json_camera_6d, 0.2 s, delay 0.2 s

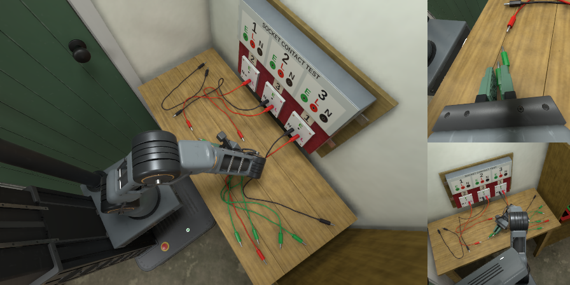R -4 25 799, -69 -26 68, 55 -79 26, 12. Base. Camera 1541, -7 -36 -93
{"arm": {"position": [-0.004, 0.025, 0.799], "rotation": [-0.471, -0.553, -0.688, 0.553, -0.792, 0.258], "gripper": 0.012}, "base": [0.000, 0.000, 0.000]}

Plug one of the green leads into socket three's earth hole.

{"arm": {"position": [0.020, 0.008, 0.737], "rotation": [-0.374, -0.645, -0.667, 0.776, -0.611, 0.155], "gripper": 0.000}, "base": [0.000, 0.000, 0.000]}
